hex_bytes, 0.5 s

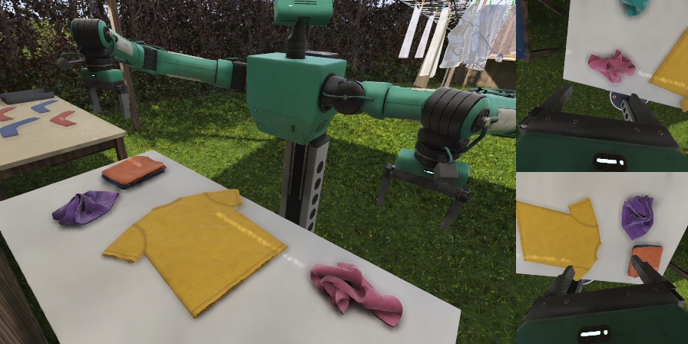R -439 251 794, 0 100 0, -92 0 39, 110. L 323 331 435, 0 100 4, -83 -2 55, 110. Base. Camera 1461, 1 49 87, 100 -3 0

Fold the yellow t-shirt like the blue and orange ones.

800800800800800800000807A6ED437A677572C000800800800
